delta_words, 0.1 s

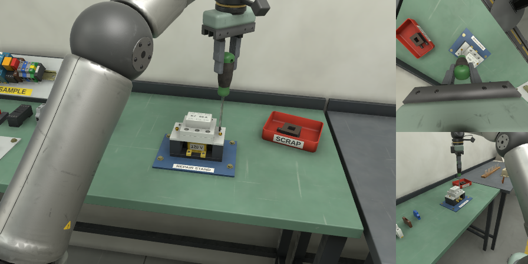R 72 291 733, 0 100 0, -78 0 -63, 31. Camera 535, 2 54 84, 100 -4 0

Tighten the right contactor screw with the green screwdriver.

R right 1 ccw 29 close 9
